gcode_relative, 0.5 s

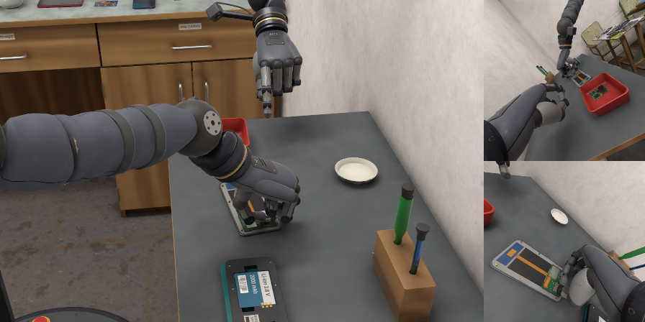R 496 -133 887, 3 1 -100, 94 34 3, 0, tips 18 35 106, 19 55 108, 7 45 63, -10 43 56, -22 42 51. L 489 131 939, 6 -34 -94, -17 92 -34, 0, tips 32 -78 94, 29 -110 121, 5 -41 64, -10 -38 59, -22 -37 55. Base. Camera 509 -868 1489, -6 83 -56, 100 7 -1

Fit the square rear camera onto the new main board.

T1 G91 G1 X-0.1 Y-0.6 Z-3.2 A0.0 B0.0 C0.0 S0.6
